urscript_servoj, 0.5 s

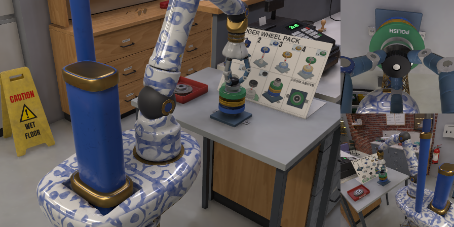R joints 8 17 12 103 -4 60 122, 491 19 160, 0 0 -100, -44 -90 0, 36, tips 0 -26 146, 21 12 146, -24 12 146. Torso joints 571. Base. Camera -687 -736 726, 66 60 -45, 67 -74 -2
servoj([0.1376, 0.3045, 0.2151, 1.7979, -0.0683, 1.0503, 2.1313])
rq_move(191)
set_thumb([0.000, -0.026, 0.146])
set_index([0.021, 0.012, 0.146])
set_middle([-0.024, 0.012, 0.146])
set_torso([0.571])
set_base([0.000, 0.000, 0.0000])

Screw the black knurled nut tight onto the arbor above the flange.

servoj([0.0580, 0.2988, 0.1212, 1.7986, -0.0401, 1.0493, 2.6397])
rq_move(185)
set_thumb([0.000, -0.028, 0.146])
set_index([0.023, 0.014, 0.146])
set_middle([-0.025, 0.013, 0.147])
set_base([0.000, 0.000, 0.0002])
